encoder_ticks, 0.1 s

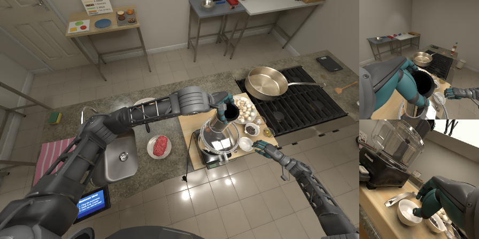R joints 7 56 -33 55 -22 60 58, 454 -453 1062, 35 42 -84, 53 64 55, 26, tips 15 26 124, 21 67 125, 4 68 125, -12 68 122. L joints 59 18 -63 108 45 -64 77, 482 -149 1415, -16 -62 -77, -97 25 0, 77, tips 15 -1 124, 21 -96 125, 4 -91 125, -12 -87 122. Torso joints 710. Base. Camera 219 10 1851, 41 7 -91, 17 -99 0
2125,2680,1671,2669,1799,2732,2703,26,15,26,124,21,67,125,4,68,125,-12,68,122,2718,2258,1331,3281,2561,1316,2928,77,15,-1,124,21,-96,125,4,-91,125,-12,-87,122,710,0,0,2048

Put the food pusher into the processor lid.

2125,2681,1672,2670,1799,2732,2703,27,15,25,124,21,68,125,4,68,125,-12,68,121,2716,2258,1330,3280,2559,1318,2927,81,15,1,124,21,-99,125,4,-94,125,-12,-90,122,709,0,0,2048
